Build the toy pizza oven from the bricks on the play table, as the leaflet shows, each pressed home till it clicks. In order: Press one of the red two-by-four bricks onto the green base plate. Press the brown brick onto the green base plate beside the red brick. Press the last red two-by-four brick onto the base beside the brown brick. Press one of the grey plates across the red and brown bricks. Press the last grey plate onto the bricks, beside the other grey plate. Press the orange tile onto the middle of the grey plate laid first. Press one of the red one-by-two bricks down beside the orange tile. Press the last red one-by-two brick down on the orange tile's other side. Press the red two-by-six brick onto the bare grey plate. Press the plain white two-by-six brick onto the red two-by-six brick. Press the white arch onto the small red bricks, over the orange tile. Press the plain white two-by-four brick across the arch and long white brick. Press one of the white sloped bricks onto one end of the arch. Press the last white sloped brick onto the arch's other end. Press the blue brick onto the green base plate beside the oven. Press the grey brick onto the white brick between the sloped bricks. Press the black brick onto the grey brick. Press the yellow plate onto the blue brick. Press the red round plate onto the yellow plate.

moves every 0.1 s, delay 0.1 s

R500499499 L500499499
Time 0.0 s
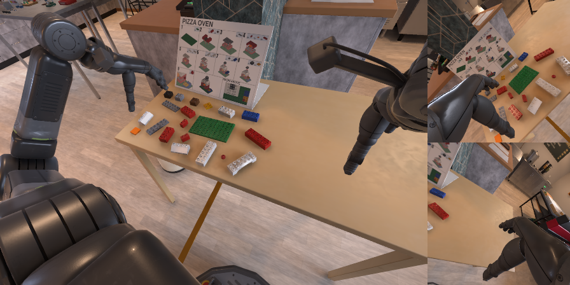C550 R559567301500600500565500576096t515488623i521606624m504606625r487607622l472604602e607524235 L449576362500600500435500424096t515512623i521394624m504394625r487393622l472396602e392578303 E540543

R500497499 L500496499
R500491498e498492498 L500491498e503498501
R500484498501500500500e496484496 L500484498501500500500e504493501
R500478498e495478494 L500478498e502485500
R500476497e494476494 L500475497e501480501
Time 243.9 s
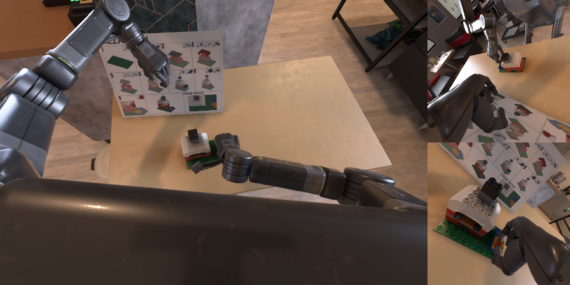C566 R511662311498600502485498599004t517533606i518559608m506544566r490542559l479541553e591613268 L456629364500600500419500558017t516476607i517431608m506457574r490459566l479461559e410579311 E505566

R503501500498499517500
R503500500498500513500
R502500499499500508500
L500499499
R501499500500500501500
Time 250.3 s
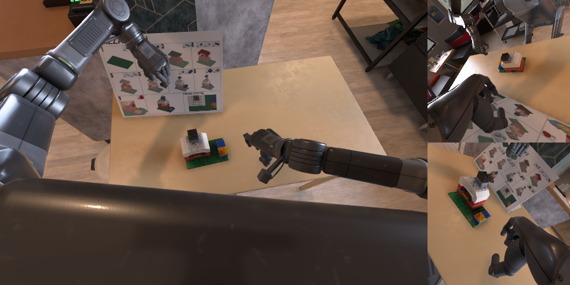C566 R538649306500600500445500583029t516517607i516576608m506544574r490540566l478539560e625584261 L456629364500600500419500558017t516476607i517431608m506457574r490459566l479461559e410579311 E505566

R500499499500500500500
hold
hold
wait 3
R499499500
hold
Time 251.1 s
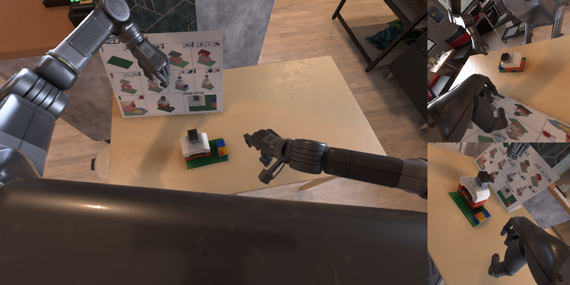C566 R538649306500600500444500583029t516517607i516576608m506544574r490540566l478539560e625584261 L456629364500600500419500558017t516476607i517431608m506457574r490459566l479461559e410579311 E505566

hold
hold
hold
hold
hold
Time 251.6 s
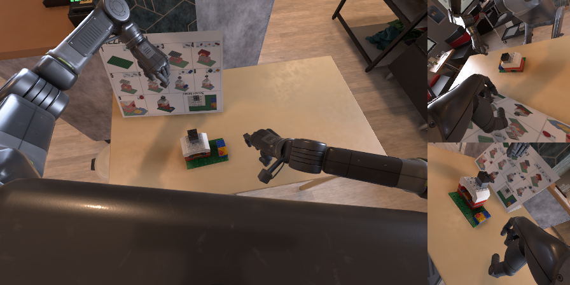C566 R538649306500600500444500583029t516517607i516576608m506544574r490540566l478539560e625584261 L456629364500600500419500558017t516476607i517431608m506457574r490459566l479461559e410579311 E505566

hold
hold
hold
hold
hold
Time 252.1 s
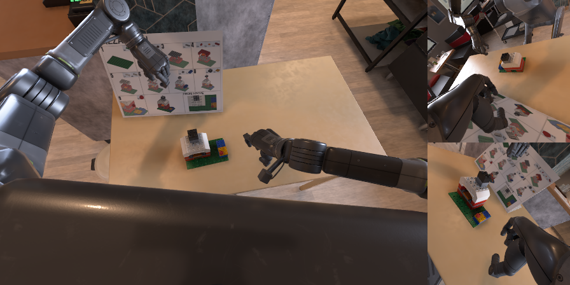C566 R538649306500600500444500583029t516517607i516576608m506544574r490540566l478539560e625584261 L456629364500600500419500558017t516476607i517431608m506457574r490459566l479461559e410579311 E505566

done
